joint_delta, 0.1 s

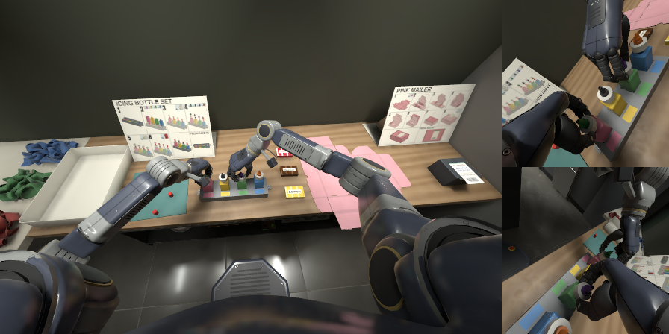R joints 21 60 -80 69 91 -71 -65, 474 6 117, 0 -2 -100, -24 97 -2, 27, tips 14 26 124, 24 68 125, 6 68 125, -10 40 64, -21 39 57. L joints 64 49 -96 106 37 -61 20, 472 157 117, -1 1 -100, -91 41 1, 27, tips 15 -26 124, 24 -68 125, 6 -68 124, -10 -40 63, -21 -39 57. Torso joints 719. Base. Camera 106 -5 709, 57 -4 -82, -7 -100 0

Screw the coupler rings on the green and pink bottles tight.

R575474452619372615779485t504526491i498485496m500486495r500500497l501501498 L493589489434765588198485t502473491i498515496m499513495r500500498l501499498 B500500500
